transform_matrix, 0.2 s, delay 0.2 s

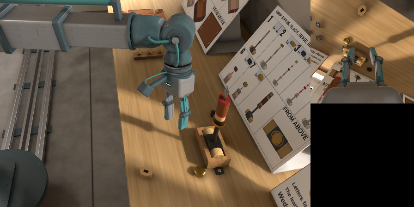R 720 -300 132, 0 -21 -98, -47 86 -19, 42. Camera 570 -795 703, 13 69 -71, 99 -17 2
matrix: -0.881 -0.473 -0.002 0.720 -0.462 0.861 -0.214 -0.300 0.103 -0.187 -0.977 0.132; gripper: 0.042

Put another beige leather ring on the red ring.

matrix: -0.983 0.186 0.001 0.676 0.185 0.980 -0.072 -0.335 -0.014 -0.070 -0.997 0.093
